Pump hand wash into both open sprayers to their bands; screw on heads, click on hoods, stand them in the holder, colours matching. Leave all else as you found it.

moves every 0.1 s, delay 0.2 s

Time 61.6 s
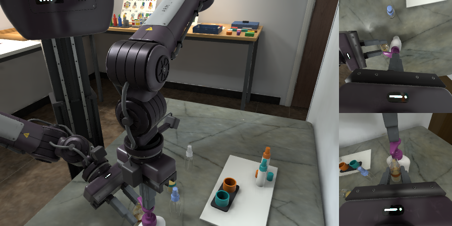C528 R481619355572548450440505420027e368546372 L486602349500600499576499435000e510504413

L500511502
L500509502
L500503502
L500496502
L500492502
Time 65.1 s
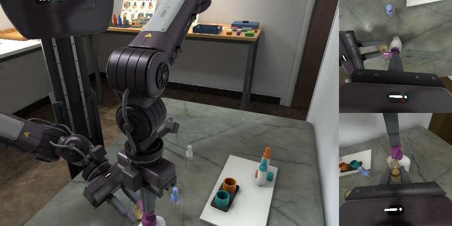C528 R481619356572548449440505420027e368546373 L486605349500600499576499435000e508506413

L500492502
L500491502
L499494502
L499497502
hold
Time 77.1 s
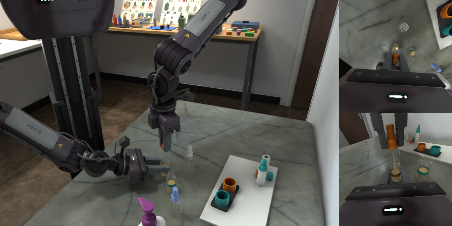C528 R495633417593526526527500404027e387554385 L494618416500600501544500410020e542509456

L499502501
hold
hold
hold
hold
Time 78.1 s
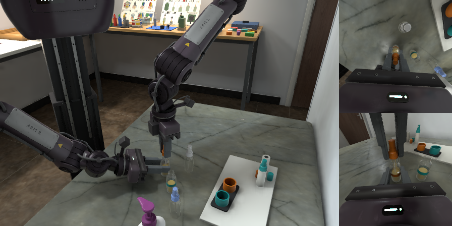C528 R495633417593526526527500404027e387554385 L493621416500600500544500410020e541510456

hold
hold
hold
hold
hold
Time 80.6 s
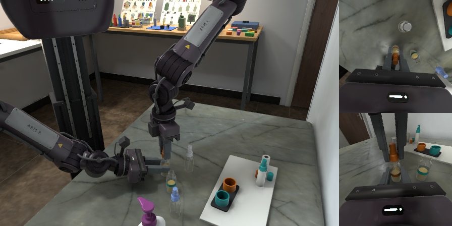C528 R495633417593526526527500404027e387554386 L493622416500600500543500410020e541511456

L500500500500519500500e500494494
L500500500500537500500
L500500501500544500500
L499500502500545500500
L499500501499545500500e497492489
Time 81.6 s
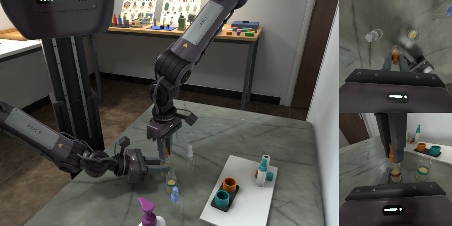C528 R495633417593526526527500404027e387554385 L493622416499600500429500430020e541506451

L500499499500457500500
L500499499500455499500
L501499500499454499500
L501499500499454500500
L501500501500454500500
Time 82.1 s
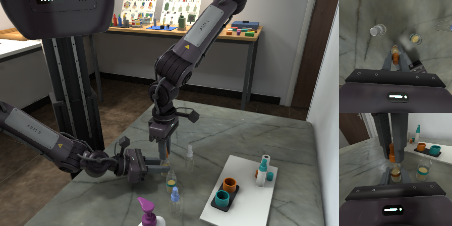C528 R495633417593526526527500404027e387554385 L493623416500600500477500403020e541512457

L500500501500458499500e499506504
L499501501500474499500
L497501501500491500500
L497503501
L498504501
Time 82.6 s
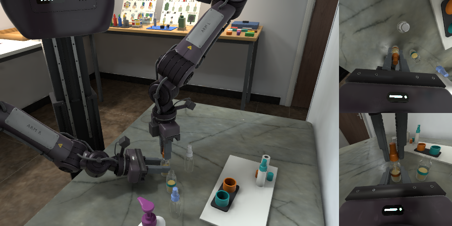C528 R495633417593526526527500404027e387554386 L494622416500600500543499410020e541514460

hold
hold
L498502501
L498500501500504500500
L499500500500520500500
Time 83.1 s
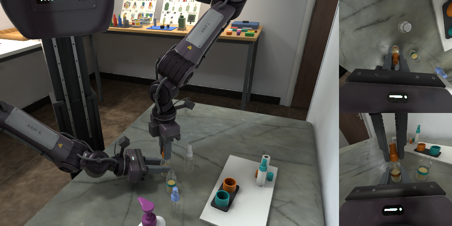C528 R495633417593525526527500404027e387554386 L494622416500600499544500410020e541515460

L500500500500537500500
L500500501500545500500e500491490
L500500502500546500500
L498500502500546500500
L497500502500546499500
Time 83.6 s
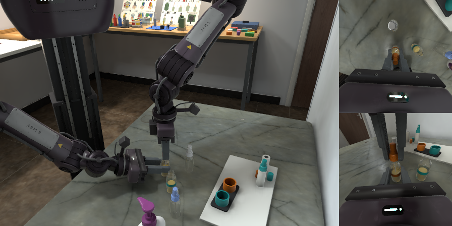C528 R495633417593526526527500404027e387554385 L494622416499600500490500401020e541511457

L496500502500546500500e497493487
L496500500500539500500e497493487
L497500499500507500500e498499494
L498500498500472500500
L500500498500457500500
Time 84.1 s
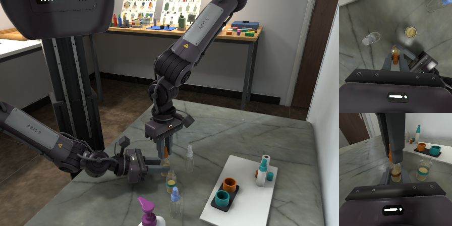C528 R495633417593526526527500404027e387554385 L493622416500600500424500435020e541508452

L501499498499455500500
L502499499499454500500e501506509
L502499500500453500500
L502499501500453500500
L501499502500457499500
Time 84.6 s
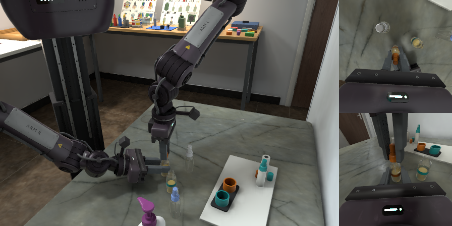C528 R495633417593526526527500404027e387554385 L493623416499600500494500400020e541513457

L500500501500474499500
L499501500500491499500
L499502500
L499502500
hold
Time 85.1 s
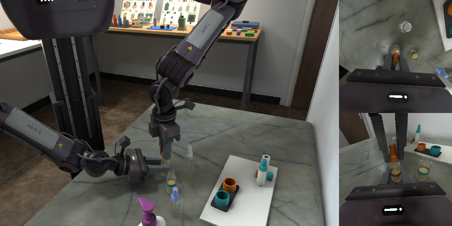C528 R496633417593526526527500404027e387554385 L493623416500600500543500410020e541515460

hold
hold
hold
hold
hold
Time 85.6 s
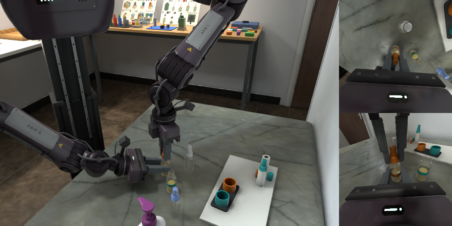C528 R496633417593526526527500404027e387554385 L493623416500600500543500410020e541515460

hold
hold
hold
hold
hold
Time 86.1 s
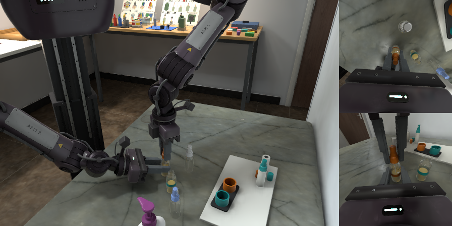C528 R496633417593526526527500404027e387554385 L493623416500600500543500410020e541515460

hold
hold
hold
hold
hold
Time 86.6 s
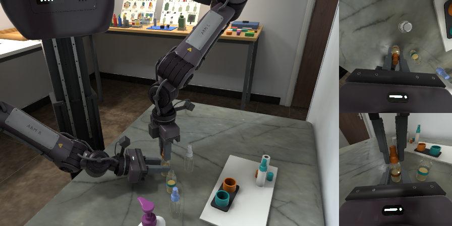C528 R496633417593526526527500404027e387554385 L493623416500600500543500410020e541515460

hold
hold
hold
hold
hold
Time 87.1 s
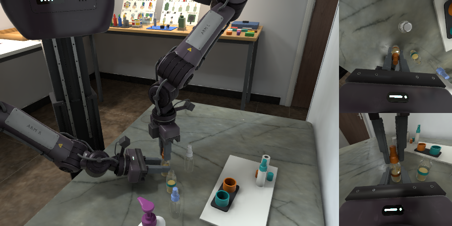C528 R496633417593526526527500404027e387554385 L493623416500600500543500410020e541515460

L499500500
hold
L499501500
L499502500500503500500
L499502500500521500500e500495494
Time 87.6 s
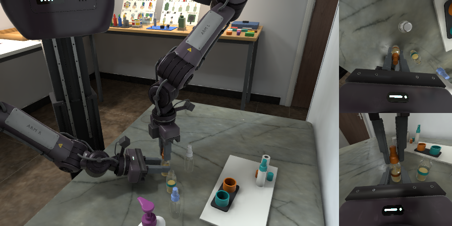C528 R496633417593526526527500404027e387554385 L493624416500600500543500410020e541516460

L500500500499540500500
L500500499499549500500
L499500499500550500500e500491488
L499500499500550500500
L499500499499551500500
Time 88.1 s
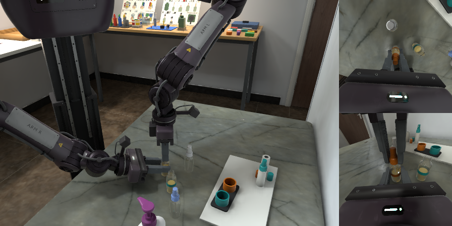C528 R496633417593526526527500404027e387554386 L493624416499600500484500401020e541512455

L499500499499551500500e499489488
L499499499499550500500
L499499499499550500500e499497496
L499499499499550500500
L499499500499551500500e501499501
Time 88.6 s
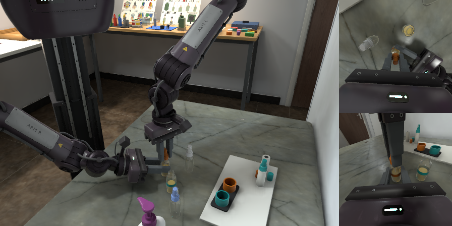C528 R496633417593526526527500404027e387554385 L493624416500600501410500457020e540508450

L499499500499551500500
L499499500499550500500e500500501
L499499500500550500500e501503504
L499499500500550501500e500501501
L499499500500550501500e500500500
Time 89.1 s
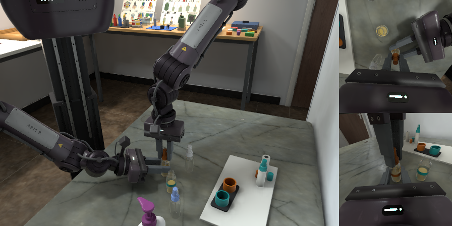C528 R496633417593526526527500404027e387554385 L493625416500600500413500549020e540508450

L499499500500550500500e500499499
L499499500499551500500
L499499500500551500500
L499499500500547500510
L499499500500529500500
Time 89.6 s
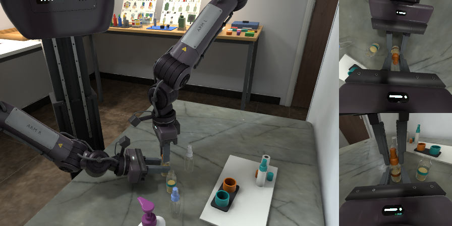C528 R496633417593526526527500404027e387554385 L493625416500600500491500600020e540505447

hold
hold
hold
hold
L499499502500496500500
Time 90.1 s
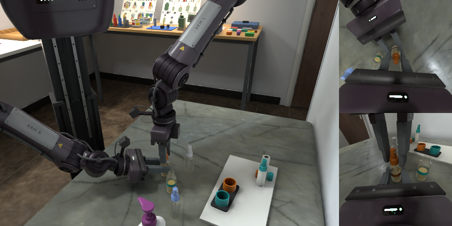C528 R495633417593526526527500404027e387554386 L493625416500600500526500596030e539504446

L499499501500478500500
L499499501500458500500
L499499500500449500500
L499500500500448500500
L499500501500448500500
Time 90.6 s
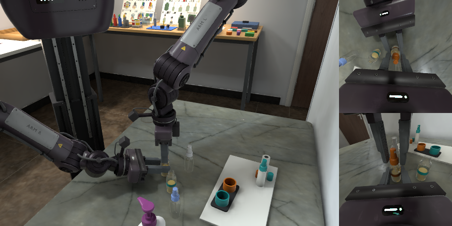C528 R495633417593526526527500404027e387554386 L493624416500600500483500599030e540507450

L499499501500448500500e501508509
L499499500500448500500
L499499500500448500500
L499500501500448499500
L499500500500448499500
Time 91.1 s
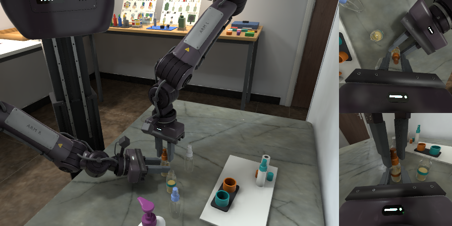C528 R495633417593526526527500404027e387554385 L493624416499600500408499539030e541513456

L499499500500448500500
L499499500500448500500
L499500501500448500500e498507505
L499500501500448500500
L499499500500448499500
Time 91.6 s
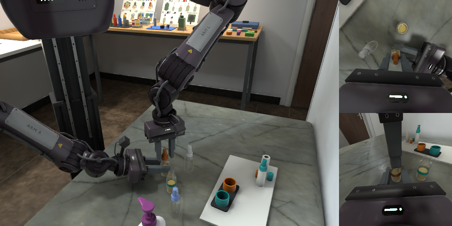C528 R495633417593526526527500404027e387554385 L493624416499600500417500444030e540518461

L499499501500448499500
L498499500500448500500
L499499500500448500500
L499500500500448500500e498506504
L499500501500448500500
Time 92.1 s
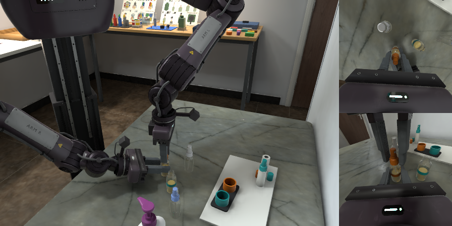C528 R495633417593526526527500404027e387554385 L493624416500600500503500400030e539523466

L499499500500448500500
L499499501500451500482
L499499501500469500500
hold
hold
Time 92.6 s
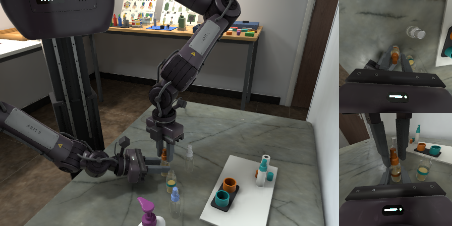C528 R495633417593526526527500404027e387554385 L493624416500600500582500443030e538526469

hold
hold
L499500499500504500500
L499500499500522500500
L499500499500542499500e503493491
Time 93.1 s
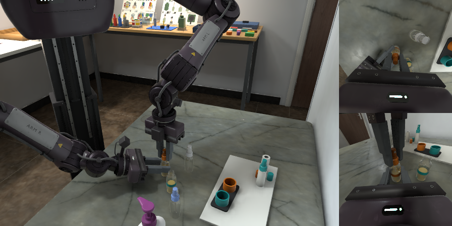C528 R495633417593526526527500404027e387554385 L493624416499600500584500445020e538526469

L499500500499551499500
L499500500499553500500
L499500500499553500500
L499500500499552500500
L499500500499552500500e502491490
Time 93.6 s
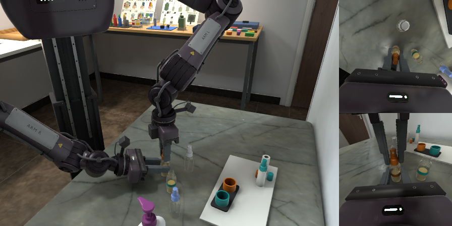C528 R495633417593526526527500404027e387554385 L493624416500600500517500401020e539522466

L499500500499553500500
L499500500499552500500
L499500500499552500500
L499500500499552500500
L499500500499552500500e501490490
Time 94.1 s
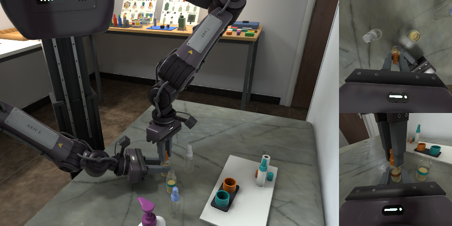C528 R496633417593526526527500404027e387554385 L493625416500600500426500433020e540518461

L499500500500552500500
L499500500500552500500
L499500500500552501500
L500500501500552501500
L500500501500553500500e500488488
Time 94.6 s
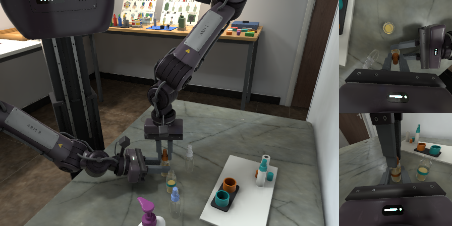C528 R496633417593526526527500404027e387554385 L493625416500600500403500526020e540513456

L500500501500553500500
L500500500500552500500
L500500500500552500500
L500500500500552500500
L500500500500549500500
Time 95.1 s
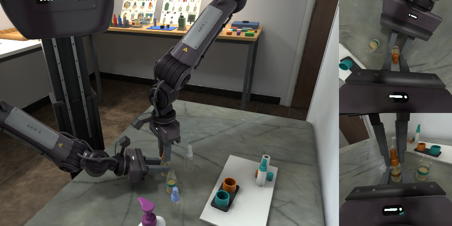C528 R496633417593526526526500404027e387554386 L493625416500600500470500595020e540507449

L500500500500531500500
L499500500499512500500
hold
hold
hold
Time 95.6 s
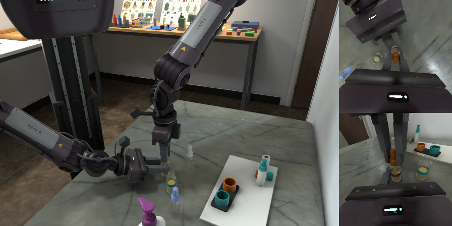C528 R496633417593526525526500403027e387554386 L493625416500600500525500597020e540504447

L498500500500501500490
hold
hold
hold
hold
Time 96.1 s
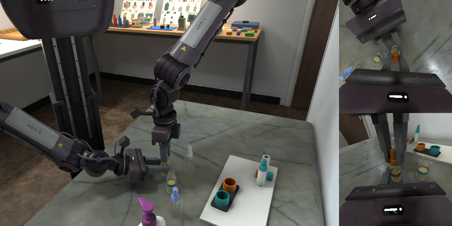C528 R496633417593526525526500403027e387554386 L493625416500600500525500597019e539504447

hold
hold
hold
hold
hold
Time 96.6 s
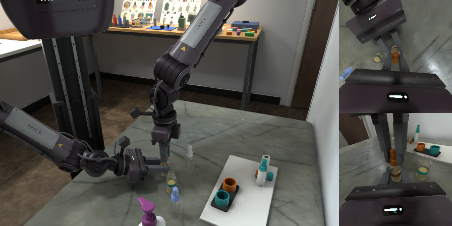C528 R495633417593526525526500403027e387554386 L493625416500600500525500597019e539504447

R499500501500499501521 L499500501500501500511
hold
R499500501500499500500
hold
L499499500
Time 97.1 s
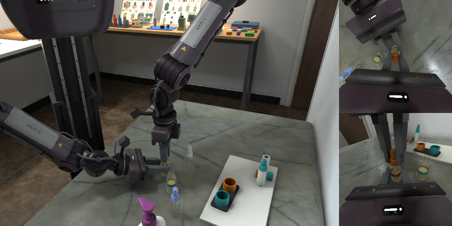C528 R495633417593526525526500403027e387554386 L493625416499600500526500597027e539504447

hold
hold
R496498499 L499495500e499495496
R491497498 L499489500e501491498
R483495495 L499480500
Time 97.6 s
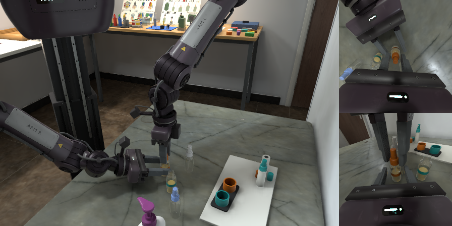C528 R495633417593526526527500404048e386554385 L493625416500600500526500597030e539503446

R476492493 L500470500500500500504
R478492483 L510473498500489499500
R488494471 L523484496500473499500
R499496465 L533494494500462500500
R505498465 L538499492500458500500
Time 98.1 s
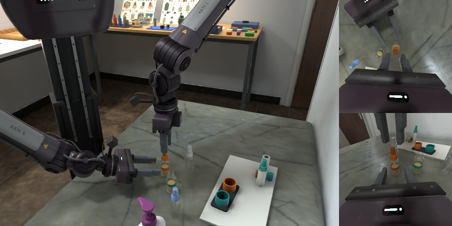C528 R486630411593526526527500404048e379550377 L497613415500600500514500599034e543496453

R505498472 L538500492500458500500
R502499482 L538499493500458500500
R500499491 L537499493500458500500
L537499493500458500500
R499499500 L538499492500458500500e501501506
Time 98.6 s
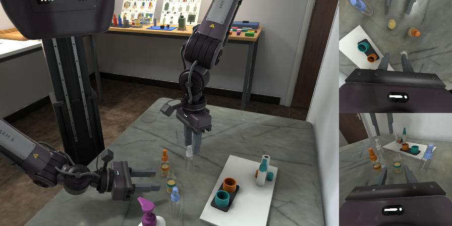C528 R488629396593526526527500404048e380548375 L518612411500600500439500579034e546497464

L538499492500458500500e500501501
L537499491500458499500
L537499492500458499500
L537498492500458499500
L537498493500458500500
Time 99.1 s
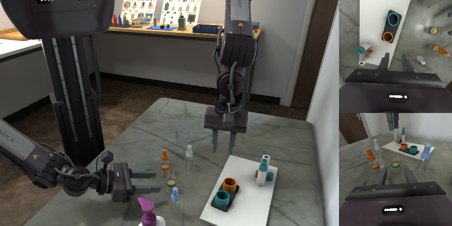C528 R488629395593526526527500404048e380548375 L539612406500600500400500510034e546499466

L537499492500458500500
L537499493500459499500
L530499494500466499500
L520499496500476500500
L510498498500487500500
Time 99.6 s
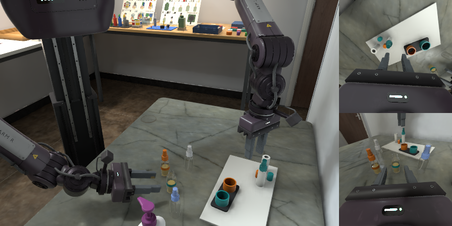C528 R488629395593526526527500404048e380548375 L561612402500600500423500436034e545503463

L502498500500495499500
hold
L499499501
hold
hold
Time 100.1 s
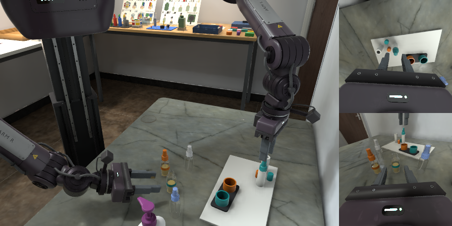C528 R488629395593526526527500404048e380548375 L565612401500600500436500423034e544503462

hold
hold
hold
R498499500
hold
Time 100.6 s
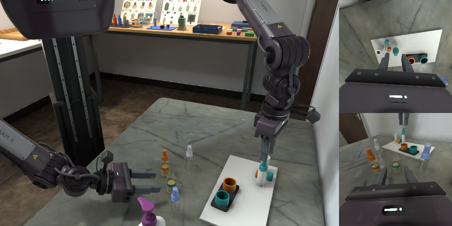C528 R488629395593526526527500404048e380548375 L565612401500600500436500423034e544503461

R498499500
hold
hold
R503500501 L498504500
R507501503 L498511500
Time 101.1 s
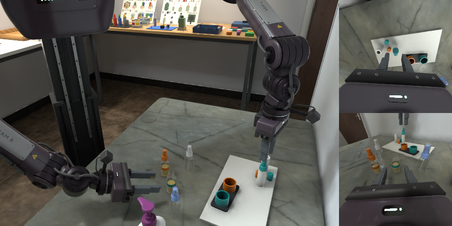C528 R488629395593526526527500404048e379548375 L565612401500600500436500423034e544503462

R513503505 L498518500
R517504505 L499522501
R518504506 L499519501
R516504506 L499513501
R513503504 L498505500
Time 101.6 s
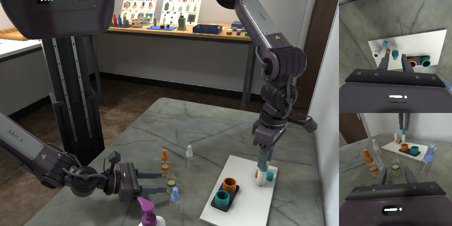C528 R495631397593526526527500404048e386550380 L565621401500600500436500423034e542509458

R508502503
R503501502
hold
hold
R499498500500500500472 L499499501500500500478
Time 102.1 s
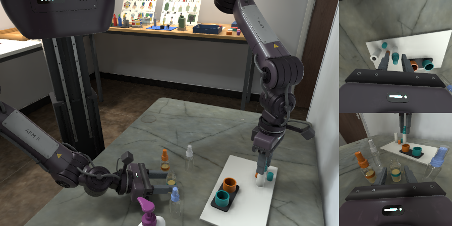C528 R500633399593526526527500404048e390552383 L565624401500600500436500423034e542510457

hold
R499499501
hold
hold
hold
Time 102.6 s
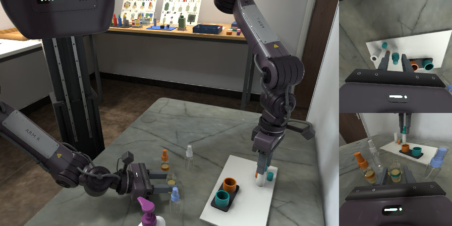C528 R500633399593526526527500404029e390551383 L565624401500600500436500423030e542510457

hold
hold
L499492500
L499484500499500500490e504490500
L498474501e506485505
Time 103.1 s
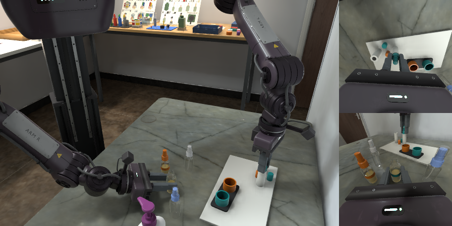C528 R500633399593526526527500404028e390551383 L565624401500600500436500423020e542509457

L498467501
L495465501501498500500
L490468501501496500500
L476479500500489500500
L462490499500482500500
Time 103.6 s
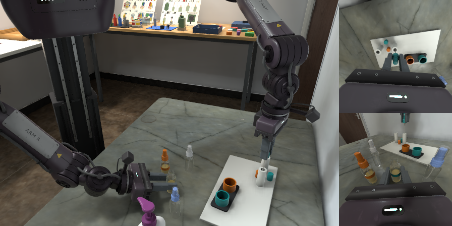C528 R500633399593526526527500404028e390552383 L564608401500600499437500422019e545500464

L456497499501479500500
L455498498500478500500
L454498498500478500500
L454497498500478500500
L454498499500478500500e498504491
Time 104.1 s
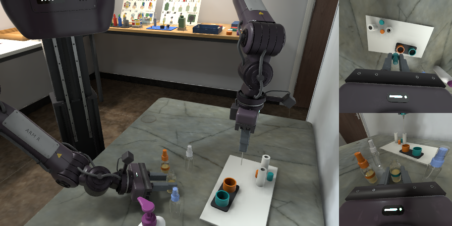C528 R500633399593526526527500404028e390552383 L545604400500600500464500407019e546501467

L454498499500478500500
L454498499500478501500
L454498498500478501500
L455498499500478500500
L456499499500479500500
